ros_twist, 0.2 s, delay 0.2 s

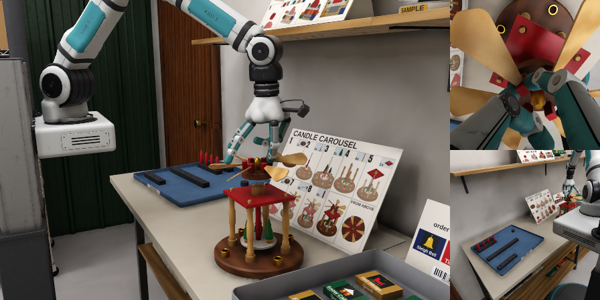R 480 -407 267, 4 1 -100, -88 47 -3, 158, tips 0 28 98, 11 -3 146, 69 94 130, -69 95 129, -13 -3 147. Base. Camera -14 -1262 506, 39 89 -22, 91 -41 -2

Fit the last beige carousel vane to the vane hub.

twist: {linear: {x: 0.001, y: -0.001, z: -0.026}, angular: {x: 0.00, y: 0.00, z: -0.02}}
gripper: {position: 0.158}
thumb: {thumb_x: 0.000, thumb_y: 0.000, thumb_z: 0.000}
index: {index_x: 0.000, index_y: 0.000, index_z: 0.000}
middle: {middle_x: 0.000, middle_y: 0.000, middle_z: 0.000}
ring: {ring_x: 0.000, ring_y: 0.000, ring_z: 0.000}
little: {little_x: 0.000, little_y: 0.000, little_z: 0.000}
cmd_vel: {linear: {x: 0.000, y: 0.000}, angular: {z: 0.00}}
